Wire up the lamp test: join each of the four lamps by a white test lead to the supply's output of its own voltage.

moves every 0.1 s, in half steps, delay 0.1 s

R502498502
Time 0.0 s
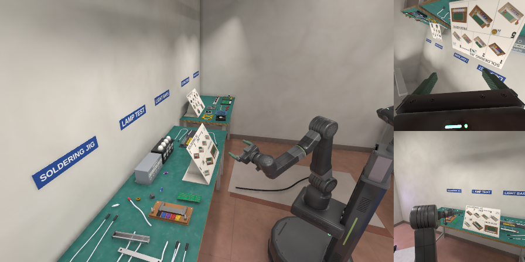C526 R557652504448507585425543450110e664609483

R502496502
R502490502e500492500
R502482502e498482500
R502472500e498472498
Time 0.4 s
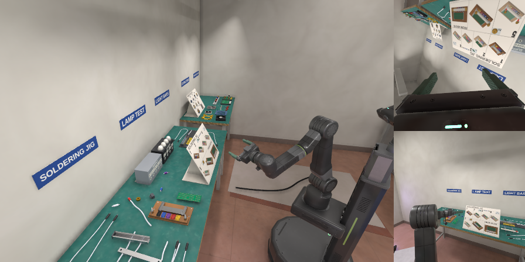C526 R557650504448507585425543450110e664609483

R502464500e498464498
R502458502e500458500
R502450502e502456500
R502446502e502456502
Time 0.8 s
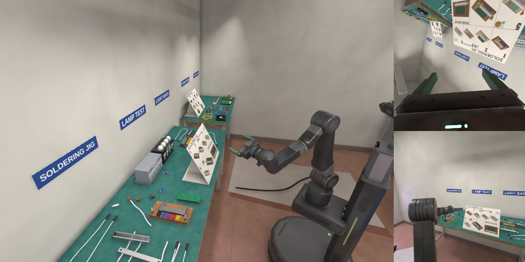C526 R557642504448507585425543450110e664601483

R502448502e502456500
R500454502e500458500
R500458500e498460500
R502462500e498460498
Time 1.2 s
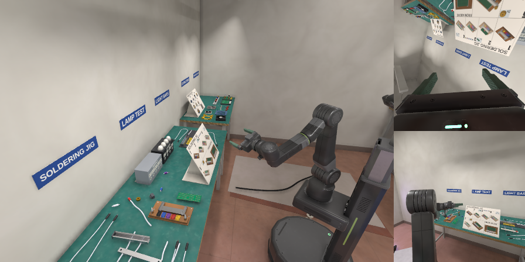C526 R557631504448507585425543450110e665592484

R502458502e500458500
R502456502e500458500
R502456502e500458500
R502460502e498458498
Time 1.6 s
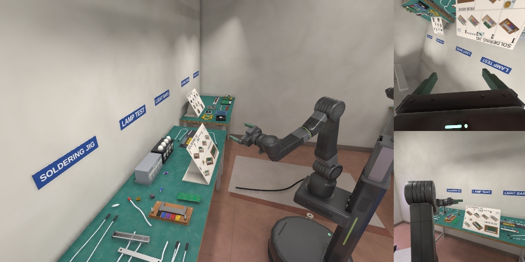C526 R557623504448507585425543450110e665583484

R502458502e498458500
R502456502e500458500
R502456502e500458500
R502456500e500458500
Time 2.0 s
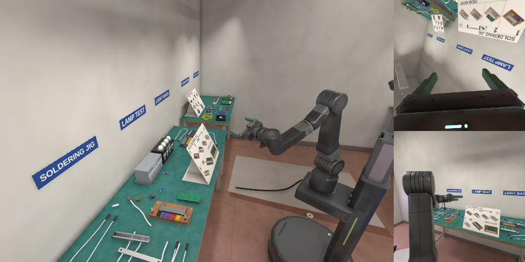C526 R557613504448507585425543450110e665574484

R502460500e498460498
R502458502e498460500
R502458502e500458500
R502456502e500458500
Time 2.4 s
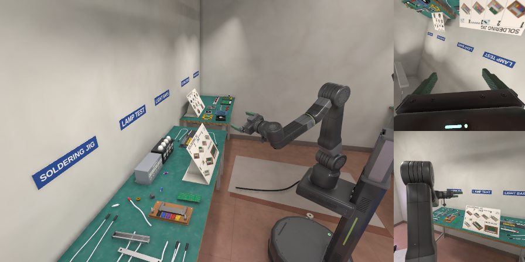C526 R557605504448507585425543450110e665565484

R502458502e498460500
R502458502e498460500
R502458502e498460500
R502460502e498460500
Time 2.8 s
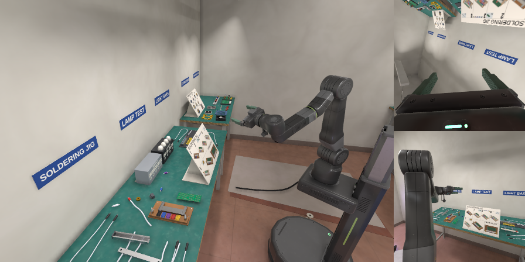C526 R557596504448507585425543450110e665556484

R502460502e498460500
R502458502e498460500
R502462502e498460498
R502470502e494460499
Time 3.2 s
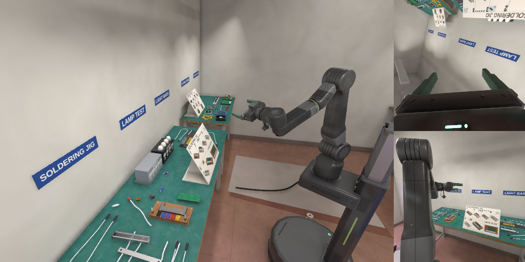C526 R557587504448507585425543450110e665547484

R502480502e494472499
R502488502e498486498
hold
hold
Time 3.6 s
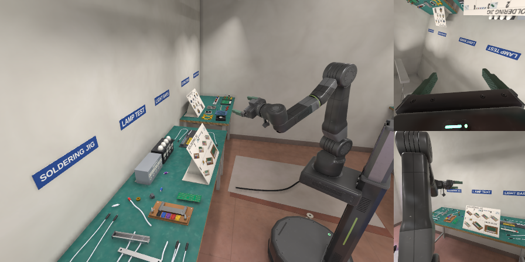C526 R557584504448507585425543450110e664541483

hold
R504504500493500505460
R505512495483500512460
R507520491474500517460
R511526489467502522460
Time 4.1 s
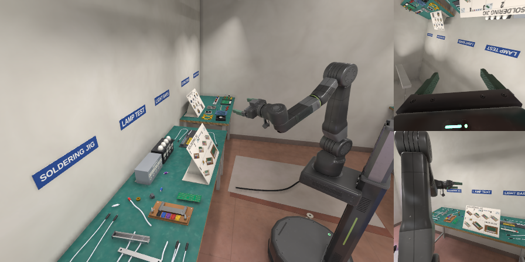C526 R557586504447511584422534447091e665541483

R513534488459506527460
R512538486454508532462
R514540484450508533500
R514540484449510531500
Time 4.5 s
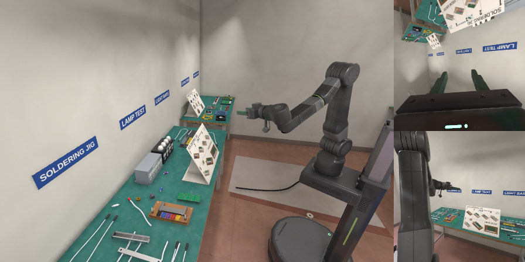C526 R560595500447528580416495446036e668540483

R514540486449514529500
R514542484451516528500
R514540484451518528500
R514540482451520526500
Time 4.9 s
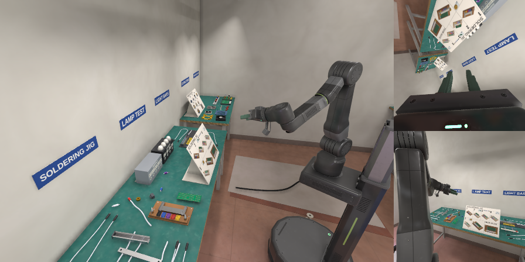C526 R562603497447543574416463461032e670540483

R514540482451522524500
R516540484451526524500
R516538484450528522500
R514538484452528522500
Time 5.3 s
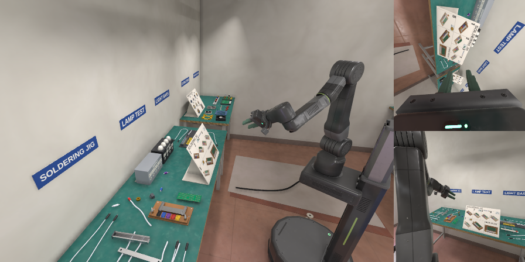C526 R565611493450558564421439494032e671539483

R514540482454530520500
R516540482454532518500
R516538482454534516500
R516538484453536514500
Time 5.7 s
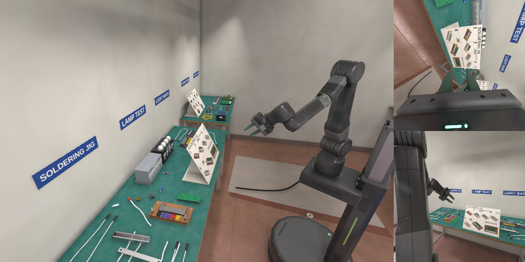C526 R568620489454571553434433534032e672539483

R516540482455536512500
R514540482457538511500
R516538482457540509500
R516536482457542507500
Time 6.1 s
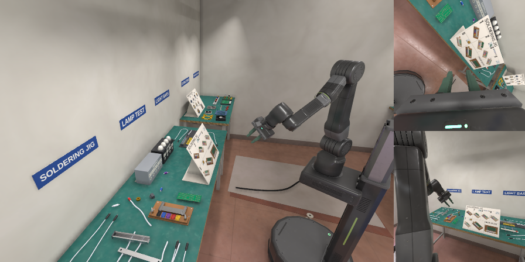C526 R570629484460583539455445570032e672539484

R516536482458542505500
R516538482460542503500
R516538482462544501500
R516536482462546499500
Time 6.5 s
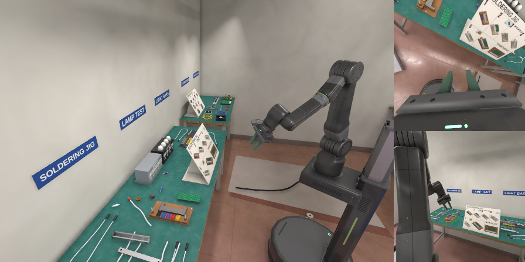C526 R574638480468592522487472595032e671539484

R516532482466542498500
R514528484469538498500
R513522488477530497500
R509518493483522496500
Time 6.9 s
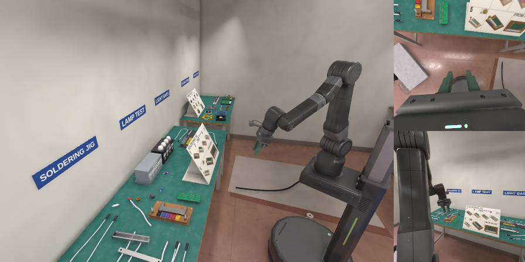C526 R576644476473596511513493599032e669539484

R507512495490516497500
R504506498492510499500
R504502500496504499500
R502500500
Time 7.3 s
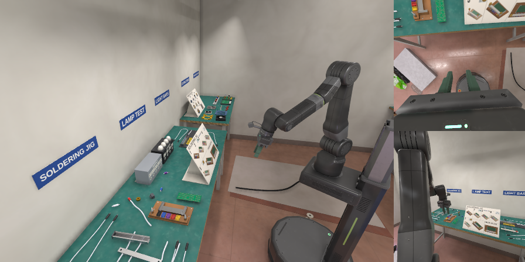C526 R577647475476597506523500597032e668540484

hold
R502498502500500500500
hold
hold
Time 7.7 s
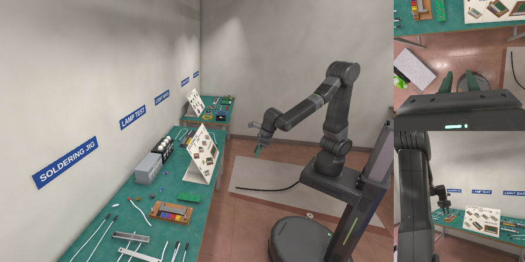C526 R577647475476597506524500597032e668540484

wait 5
R502498502 B501501500
B504506500
R502500502 B508513500
B513520500
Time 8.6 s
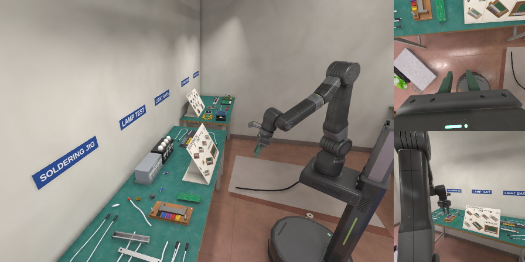C526 R577646475476597506524500597032e667540484

B517526500
B521532500
B525537501
B528542501
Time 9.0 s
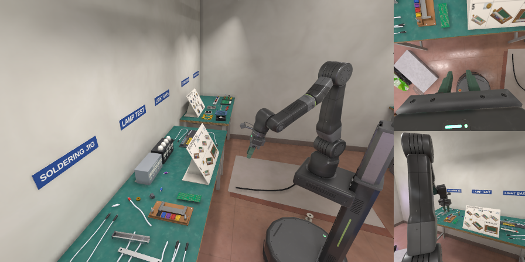C526 R562647472476597506523500597032e650540480

B531547500
B534551500
B536555501
B537557501
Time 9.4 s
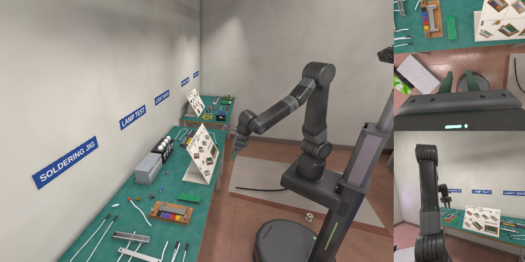C526 R541647467476597506523500597032e632540476

B539559500
B540560500
B540560500
B539560501
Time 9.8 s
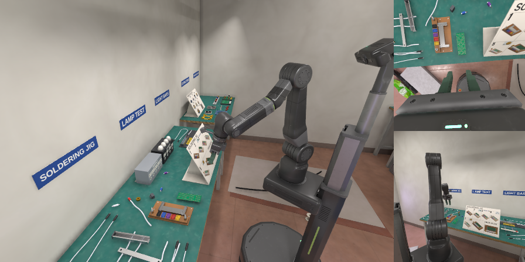C526 R512647460476597506523500597032e602540469

B538559501
B537557501
B536554500
B534550500
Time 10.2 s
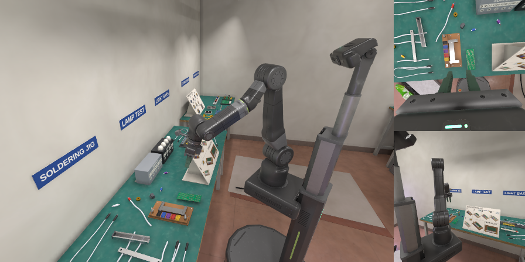C526 R482647452476597506523500597032e573540462

B531546500
B527542500
B524537500
B521531501
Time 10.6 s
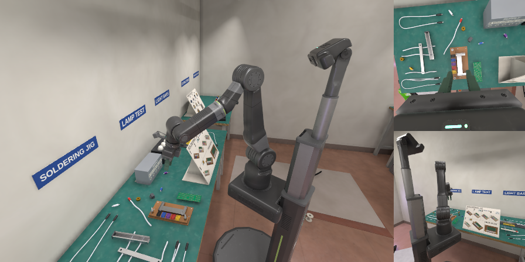C526 R458647447477597506523500597032e549540457

B517525501
B512519500
B508512500
B504506500
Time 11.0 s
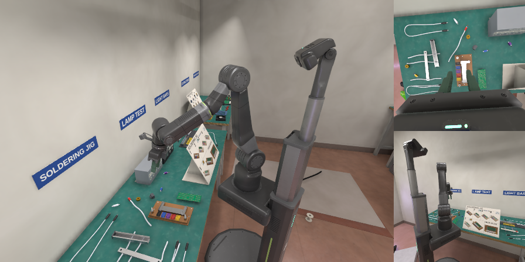C526 R445647444477597506523500597032e536540454

hold
hold
hold
hold
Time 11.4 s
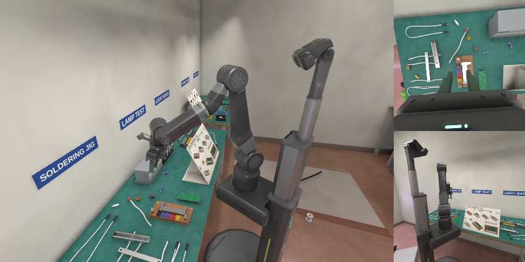C526 R444647444476597506523500597032e534540453

hold
hold
R492510501500508500500
R478524499498518498500
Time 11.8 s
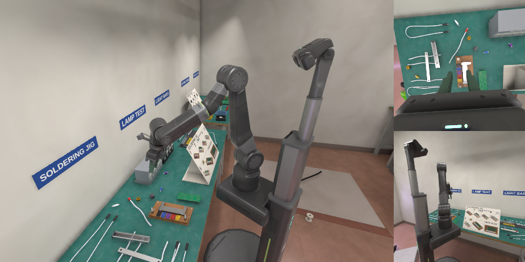C526 R443647443476597506523500597032e534540453

R463542497498528496500
R453556496498538496500
R441568495500546496500
R433574494500552496500
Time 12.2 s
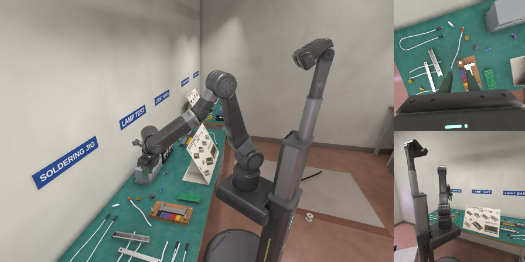C526 R434657442481598510546500589032e522545449

R431576495500556496500
R431576495500556498500
R431578495502554500500
R431578495504554501500
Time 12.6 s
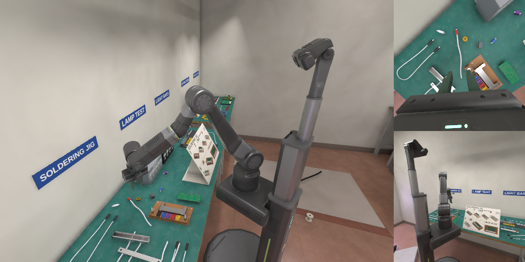C526 R419674441489598516577498563032e501559442

R431576495504556501500
R433576494504556501500
R433578492506554503500
R433576492508552503500
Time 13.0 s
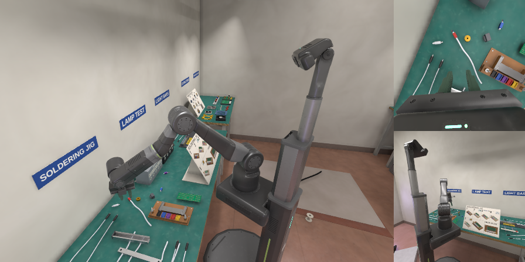C526 R404691439498597523596496526032e483578437

R436570492509550505500
R443562495507544505500
R457548495507534505500
R469534498504526503500
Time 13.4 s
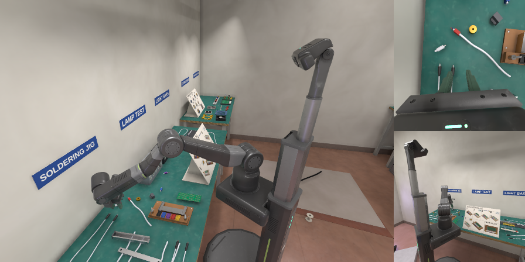C526 R390706438505596528600498491032e469603433

R482520498502516504500
R488512500502510502500
R494506499502506502500
hold
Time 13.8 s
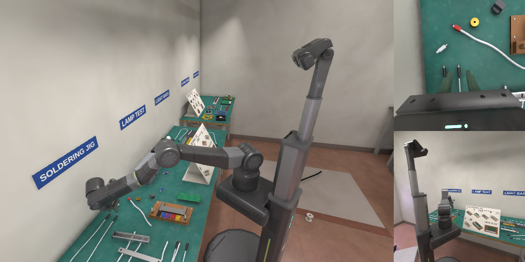C526 R386710438507595530598500480032e466615432

hold
R502498500
hold
R502498500
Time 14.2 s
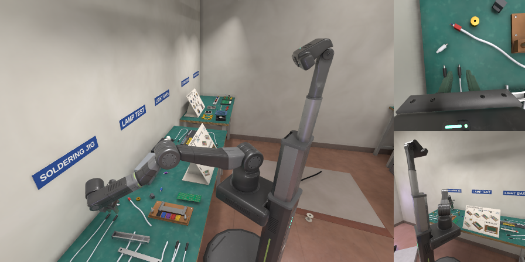C526 R386711437506595530598500479032e465617432

hold
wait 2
R504496500
hold
hold
